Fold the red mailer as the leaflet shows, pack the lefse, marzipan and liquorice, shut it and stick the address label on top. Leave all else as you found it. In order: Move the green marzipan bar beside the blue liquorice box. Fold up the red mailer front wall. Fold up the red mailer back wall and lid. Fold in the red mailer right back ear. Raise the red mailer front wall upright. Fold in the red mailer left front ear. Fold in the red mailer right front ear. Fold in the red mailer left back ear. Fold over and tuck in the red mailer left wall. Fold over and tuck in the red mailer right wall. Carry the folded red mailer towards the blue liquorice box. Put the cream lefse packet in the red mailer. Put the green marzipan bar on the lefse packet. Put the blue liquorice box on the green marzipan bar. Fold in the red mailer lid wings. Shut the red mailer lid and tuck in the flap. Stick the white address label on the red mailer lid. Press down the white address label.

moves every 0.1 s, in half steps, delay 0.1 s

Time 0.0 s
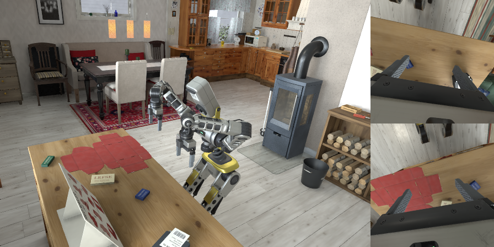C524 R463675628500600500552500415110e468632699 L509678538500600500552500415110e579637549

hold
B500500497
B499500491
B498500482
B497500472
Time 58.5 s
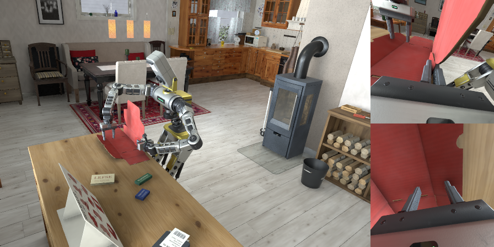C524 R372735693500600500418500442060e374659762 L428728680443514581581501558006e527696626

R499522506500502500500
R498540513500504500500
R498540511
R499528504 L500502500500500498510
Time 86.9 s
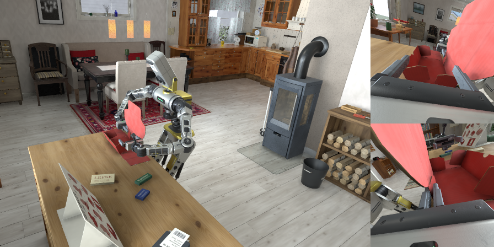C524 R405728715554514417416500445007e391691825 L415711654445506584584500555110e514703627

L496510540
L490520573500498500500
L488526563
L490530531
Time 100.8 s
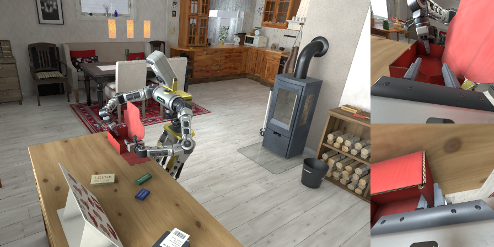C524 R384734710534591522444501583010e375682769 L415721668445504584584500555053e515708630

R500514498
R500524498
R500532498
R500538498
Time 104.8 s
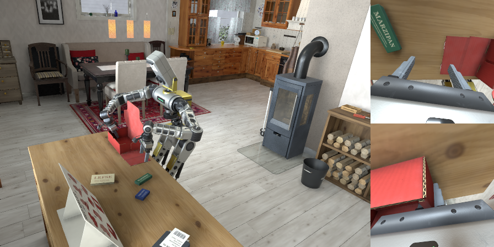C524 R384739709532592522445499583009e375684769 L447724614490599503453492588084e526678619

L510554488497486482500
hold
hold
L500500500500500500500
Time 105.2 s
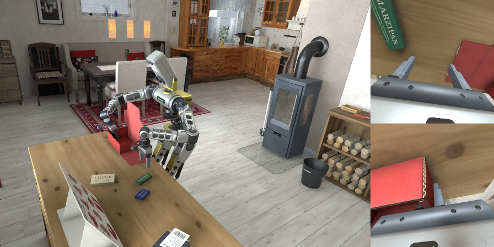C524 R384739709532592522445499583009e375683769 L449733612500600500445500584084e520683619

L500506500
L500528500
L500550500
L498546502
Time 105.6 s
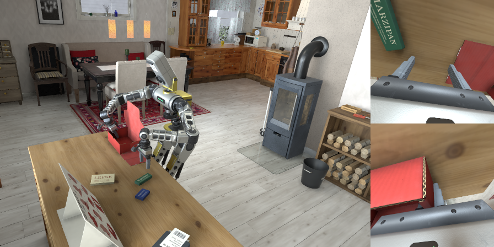C524 R384739709532592522445499583009e375684769 L449737612500600500445500583084e521683619

L497528505
L495512507
L492504510
L489504516500500500503
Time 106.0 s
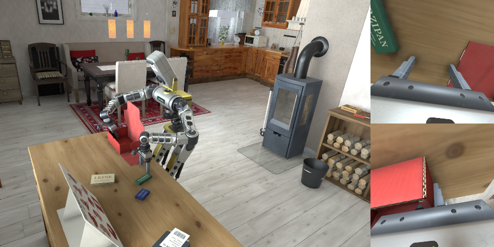C524 R384739709532592522445499583009e375684769 L449741613500600500445500583083e521685620

L487502519
L490502512
L493500507
L493490507
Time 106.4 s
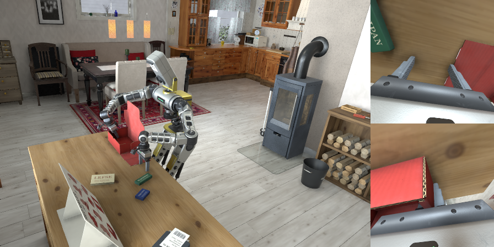C524 R384739709532592522445499583009e375684769 L448741615501600499445501583084e519686620

L493476507
L492462510
L490454512504500501500
L487448515509500506500
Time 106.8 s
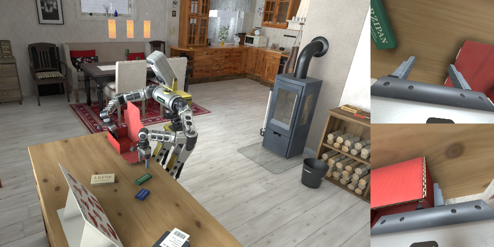C524 R384739710532592522445499583009e375684769 L447736615501600499445501583084e519685620

L484446522514500511500
L478444531521500514500
L474446536525500515500e499486496
L481464526518500511500
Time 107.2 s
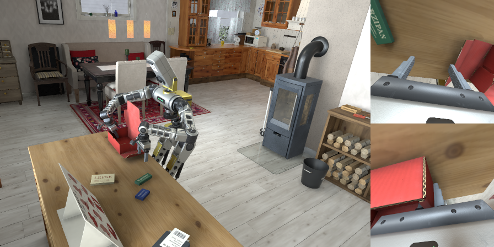C524 R384739710532592522445499584009e375684769 L444724620493599511445487583085e519682619

L492486510507500505500
hold
R504508501
L503504495498500498500
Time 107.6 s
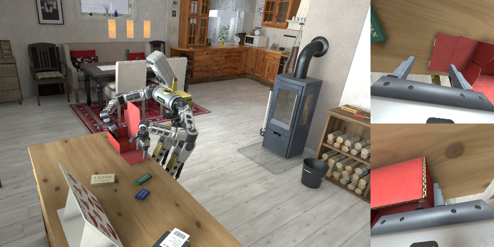C524 R384739710532592522445499584009e375684769 L442721622490598516446481582086e518681619

L517516472488500492500
L531532451479500486500
L531556451479500486500
L523570463484500489500
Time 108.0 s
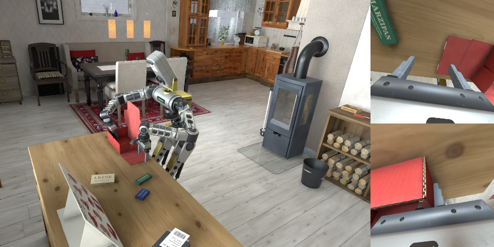C524 R384739710532592522445499584009e375684769 L447726616497600506445493583086e519681619

L513548481491500494500
hold
L500502500
hold
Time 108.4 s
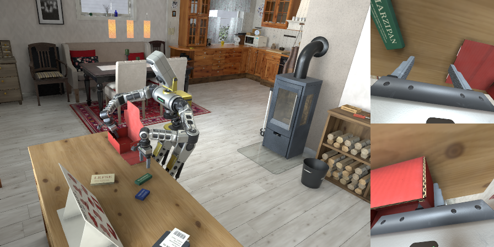C524 R384739710532592522445499584009e375684769 L449734612500600500445500583086e521683619

L500504498
L498522500
L496542501
L496540503
L496526503
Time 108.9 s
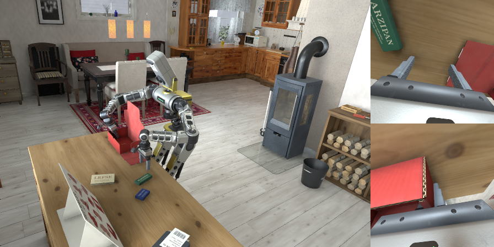C524 R384739710532592522445499584009e375684769 L449738612500600500445500583086e520684620

L495512505
L492504510
L489504516
L488502521
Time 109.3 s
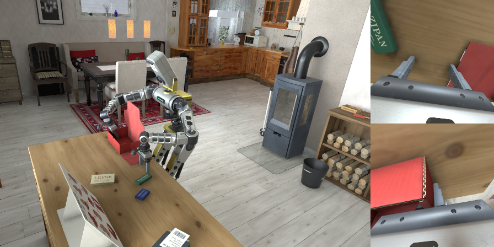C524 R384739710532592522445499584009e375684769 L448741613500600500444500583085e520685620

L491502514
L492500510
L492490510
L492476510
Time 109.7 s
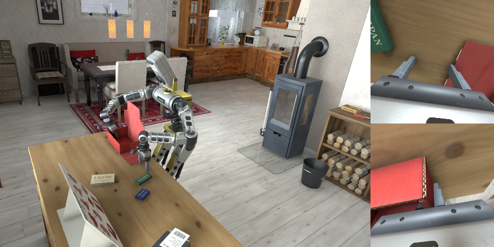C524 R384739710532592522445499583009e375684769 L447741615501600499444501583084e519686620

L492462512
L490454512
L487450517509500506500
L483446520514500511500
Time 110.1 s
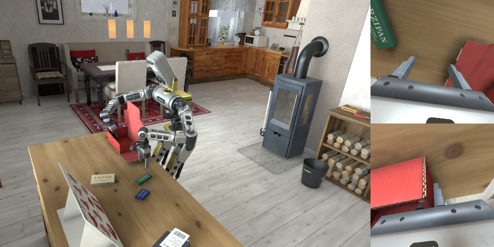C524 R384739710532592522445499583009e375684769 L447734616501600500445501583085e518684619

L479444529521500514500
L476446535523500516500
L482466524516500511500
L494486509
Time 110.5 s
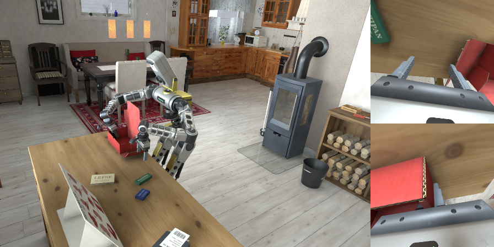C524 R384739710532592522445499583009e375684769 L443723622492599513445484582085e518682619

L498498500
hold
hold
L481482526512500508500
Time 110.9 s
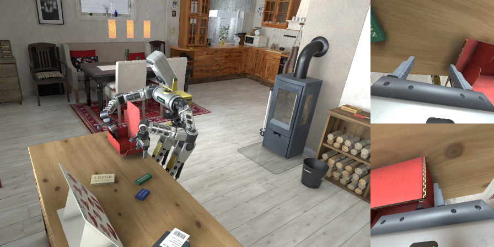C524 R384739710532592522445499583009e375684769 L442721623490598516446481582086e518682619

L463464552523500516500
L454462566528500519500
L453472570528500517500
L453484572528500517500
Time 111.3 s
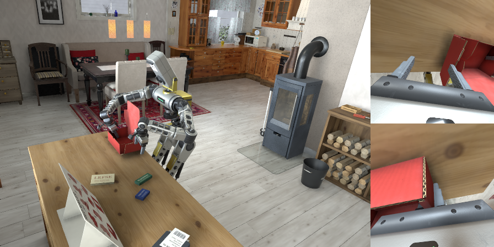C524 R384739710532592522445499584009e375684769 L436715632481594529448466578085e516683619

L453494570528500517500
L452502568528500517500
L452508568526500517500
L456516566526500517500
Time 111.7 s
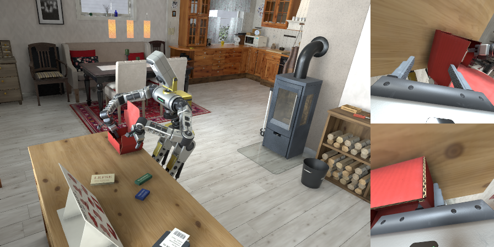C524 R384739710532592522445499584009e375684769 L426713647469583547454444569086e512688620

L457522563526500517500
L461526559523500516500
L465524550514500509500
L476520533495500497500
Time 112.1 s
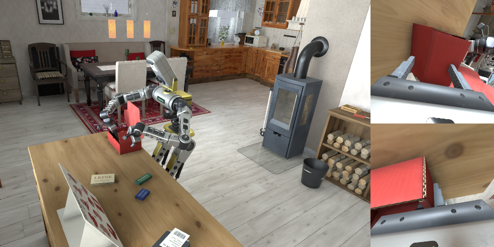C524 R384739710532592522445499584009e375684769 L417717661460568562462426556085e509696623

L485520519479500486500
L494516509475500485500
L497514505479500486497
L497514505483500487500
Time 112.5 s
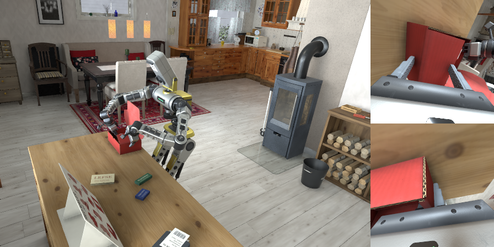C524 R384739710532592522445499583009e375684769 L413720666464576555458435563086e502697623

L496516503481500487494
L497520505477500486500
L497526505472500483493
L496528503469500479500
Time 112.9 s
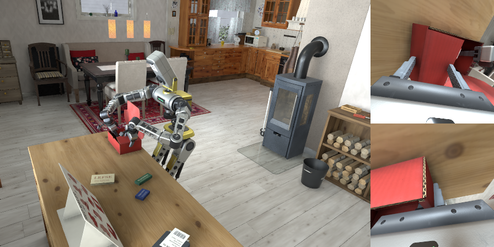C524 R384739710531592522445499583009e375684769 L413723666472586542452450572080e495695623

L496530503471500477491
L500530500469500479500
L500530500470500481488
L502530498469500479500
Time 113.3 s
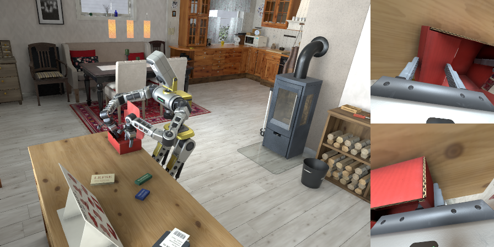C524 R384739710531592522445499583009e375684769 L413728666487597519446477581066e483692625

L500530498475500478490
L503530495491502477490
L504530497511502475490e481494508
L505528493521500471490e484484503
